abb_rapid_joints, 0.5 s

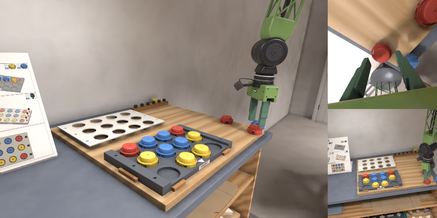R joints -3 51 119 0 11 -11, 753 34 58, 0 0 -100, 22 -97 0, 54. Torso joints 783. Base. Camera 1021 793 301, 8 -96 -28, -99 -10 5
MoveAbsJ [-2.7,50.8,118.6,0.5,10.7,-10.7], vmax, fine, tool0;
g_MoveTo 53.6;
Set_torso [783.1];
Set_base [0.0,0.0,0.0];

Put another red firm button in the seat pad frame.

MoveAbsJ [-2.9,52.4,118.3,0.5,9.4,-10.5], vmax, fine, tool0;
Set_base [0.0,0.1,0.0];
